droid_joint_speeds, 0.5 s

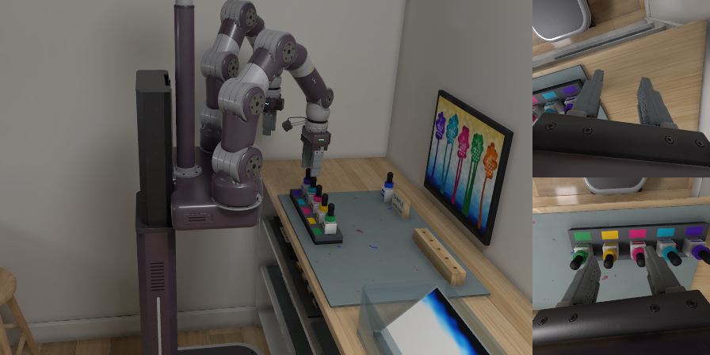R joints -40 4 32 99 2 48 30, 318 34 202, -5 0 -100, -14 99 1, 60. L joints 45 -3 23 121 0 39 -72, 256 387 204, 0 0 -100, 45 89 0, 46. Torso joints 699. Base. Camera -152 -1610 898, 18 90 -40, 98 -18 4

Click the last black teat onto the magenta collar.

[0.00, 0.01, 0.00, -0.01, 0.00, 0.02, -0.01, 0.37, 0.00, 0.00, 0.00, 0.00, 0.00, 0.00, 0.00, 0.51, 0.000, 0.000, 0.000, 0.000]
